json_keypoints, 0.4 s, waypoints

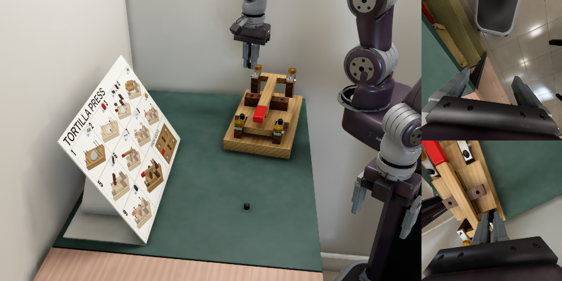R 84 -545 1040, 0 -1 -100, 29 -96 2, 13. L 350 14 954, 0 0 -100, 0 100 0, 94. Base. Camera 1078 224 1602, -61 -57 -56, -68 73 -1
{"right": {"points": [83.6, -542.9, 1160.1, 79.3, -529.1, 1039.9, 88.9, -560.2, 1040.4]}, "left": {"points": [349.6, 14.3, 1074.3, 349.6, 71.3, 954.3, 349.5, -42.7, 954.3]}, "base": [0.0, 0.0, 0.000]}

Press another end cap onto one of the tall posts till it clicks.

{"right": {"points": [41.9, -552.1, 1145.7, 38.9, -543.3, 1025.6, 44.7, -562.4, 1025.8]}, "left": {"points": [349.4, 14.1, 1074.3, 349.4, 71.0, 954.3, 349.4, -43.0, 954.4]}}
